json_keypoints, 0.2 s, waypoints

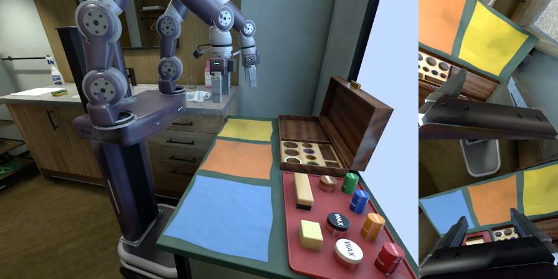R 351 14 256, 0 0 -100, 0 100 0, 94. L 401 330 239, 12 4 -99, -34 94 0, 94. Base. Camera 543 -640 431, -31 83 -45, 94 33 -4
{"right": {"points": [351.2, 13.8, 376.1, 350.9, -43.4, 256.2, 350.9, 70.6, 256.0]}, "left": {"points": [385.9, 324.3, 358.2, 381.2, 383.1, 239.2, 420.2, 276.1, 239.3]}, "base": [0.0, 0.0, 0.000]}

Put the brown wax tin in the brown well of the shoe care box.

{"right": {"points": [367.5, 5.5, 366.3, 371.0, -48.4, 246.5, 370.0, 58.6, 246.2]}, "left": {"points": [377.7, 315.5, 360.3, 373.5, 373.9, 241.1, 409.7, 265.9, 241.3]}}
